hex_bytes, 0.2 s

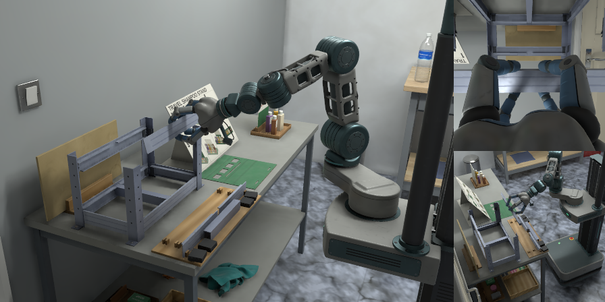R -138 476 1376, -81 46 37, -59 -63 -51, 53, tips 0 -36 156, 36 0 156, 0 36 156, -36 0 156. Base. Camera 791, 1 38 93, 100 -1 0

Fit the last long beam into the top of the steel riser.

80C7E9A0A6FE703804C2E800800800800800800800800800800800800800800800
